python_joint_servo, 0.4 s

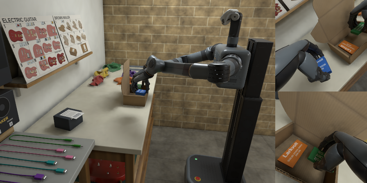R joints 57 36 -57 93 39 -69 65, 664 -12 935, -2 16 -99, 100 7 -1, 39, tips 17 16 124, 26 71 125, 6 71 124, -15 71 121. L joints 54 88 -57 120 74 -47 45, 590 244 1003, -3 -17 -99, -98 20 -1, 51, tips 17 -8 123, 26 -76 125, 6 -75 124, -15 -76 121. Torso joints 645. Base. Camera 364 1425 1465, 19 -91 -37, -98 -21 2
right.servo_j([0.991, 0.620, -1.000, 1.623, 0.676, -1.197, 1.136])
right.gripper.move(0.039)
right.move_thumb(0.017, 0.016, 0.124)
right.move_index(0.026, 0.071, 0.125)
right.move_middle(0.006, 0.071, 0.124)
right.move_ring(-0.015, 0.071, 0.121)
left.servo_j([0.940, 1.531, -0.996, 2.087, 1.288, -0.815, 0.782])
left.gripper.move(0.051)
left.move_thumb(0.017, -0.008, 0.123)
left.move_index(0.026, -0.076, 0.125)
left.move_middle(0.006, -0.075, 0.124)
left.move_ring(-0.015, -0.076, 0.121)
torso.move(0.645)
base.move(0.000, 0.000, 0.000)

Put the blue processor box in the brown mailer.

right.servo_j([0.927, 0.573, -1.062, 1.523, 0.591, -1.069, 1.150])
right.gripper.move(0.024)
right.move_thumb(0.018, 0.033, 0.121)
right.move_index(0.026, 0.063, 0.123)
right.move_middle(0.006, 0.066, 0.123)
right.move_ring(-0.016, 0.068, 0.120)
left.servo_j([0.941, 1.533, -0.994, 2.088, 1.291, -0.816, 0.781])
left.gripper.move(0.036)
left.move_thumb(0.019, -0.024, 0.122)
left.move_index(0.026, -0.067, 0.124)
left.move_middle(0.006, -0.070, 0.123)
left.move_ring(-0.016, -0.074, 0.121)
